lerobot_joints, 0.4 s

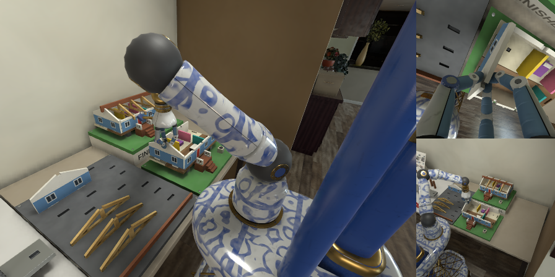R joints -45 49 -78 112 52 68 37, 459 -79 138, -3 0 -100, -4 -100 0, 3, tips 0 -11 145, 7 6 143, -4 6 146. Torso joints 537. Base. Camera 27 415 558, 38 -77 -51, -88 -48 7
{"j1.pos": -44.8, "j2.pos": 48.9, "j3.pos": -78.2, "j4.pos": 112.5, "j5.pos": 51.9, "j6.pos": 67.7, "j7.pos": 37.5, "grip.pos": 2, "thumb_x.pos": 0.0, "thumb_y.pos": -11.4, "thumb_z.pos": 145.3, "index_x.pos": 7.5, "index_y.pos": 5.6, "index_z.pos": 143.4, "middle_x.pos": -4.5, "middle_y.pos": 5.7, "middle_z.pos": 145.7, "t1.pos": 537.2, "forward.pos": 0.0, "left.pos": 0.0, "turn_left.pos": 0.0}

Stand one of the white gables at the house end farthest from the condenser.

{"j1.pos": -44.2, "j2.pos": 49.5, "j3.pos": -76.9, "j4.pos": 113.1, "j5.pos": 52.9, "j6.pos": 66.5, "j7.pos": 37.0, "grip.pos": 16, "thumb_x.pos": -1.0, "thumb_y.pos": 15.6, "thumb_z.pos": 127.3, "index_x.pos": -10.5, "index_y.pos": -10.4, "index_z.pos": 128.4, "middle_x.pos": 19.5, "middle_y.pos": -20.3, "middle_z.pos": 119.7, "t1.pos": 537.1, "forward.pos": 0.0, "left.pos": 0.0, "turn_left.pos": 0.0}
